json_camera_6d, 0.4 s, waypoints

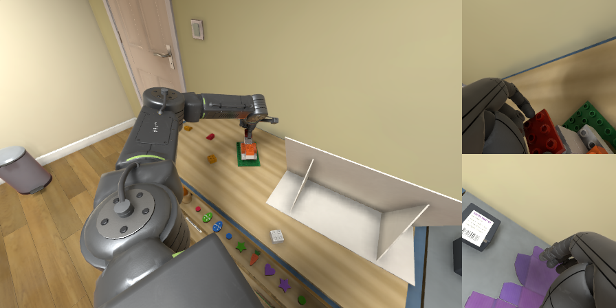R 569 247 75, 0 74 67, 82 -39 42, 81, tips 13 -10 103, 18 89 104, 3 90 105, -11 90 102, -24 88 86. L 76 -87 789, -11 73 67, 0 68 -74, 26, tips 13 -14 91, 13 -68 91, 5 -38 53, -9 -36 47, -18 -35 43. Base. Head 55 42. Camera 572, 0 -74 -67
{"right": {"position": [0.569, 0.247, 0.075], "rotation": [-0.576, -0.547, 0.608, 0.818, -0.389, 0.424], "gripper": 0.081, "thumb": [0.013, -0.010, 0.103], "index": [0.018, 0.089, 0.104], "middle": [0.003, 0.090, 0.105], "ring": [-0.011, 0.090, 0.102], "little": [-0.024, 0.088, 0.086]}, "left": {"position": [0.076, -0.087, 0.789], "rotation": [0.994, 0.079, 0.077, 0.003, 0.678, -0.735], "gripper": 0.026, "thumb": [0.013, -0.014, 0.091], "index": [0.013, -0.068, 0.091], "middle": [0.005, -0.038, 0.053], "ring": [-0.009, -0.036, 0.047], "little": [-0.018, -0.035, 0.043]}, "base": [0.000, 0.000, 0.000], "head": [0.957, 0.733]}

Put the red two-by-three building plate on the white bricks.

{"right": {"position": [0.569, 0.247, 0.075], "rotation": [-0.576, -0.547, 0.608, 0.818, -0.390, 0.424], "gripper": 0.081, "thumb": [0.013, -0.010, 0.103], "index": [0.018, 0.089, 0.104], "middle": [0.003, 0.090, 0.105], "ring": [-0.011, 0.090, 0.102], "little": [-0.024, 0.088, 0.086]}, "left": {"position": [0.074, -0.084, 0.792], "rotation": [0.996, -0.079, -0.052, 0.016, 0.682, -0.731], "gripper": 0.011, "thumb": [0.014, -0.026, 0.087], "index": [0.015, -0.056, 0.088], "middle": [0.005, -0.037, 0.053], "ring": [-0.009, -0.036, 0.047], "little": [-0.018, -0.035, 0.043]}, "base": [0.000, 0.000, 0.000], "head": [0.957, 0.733]}
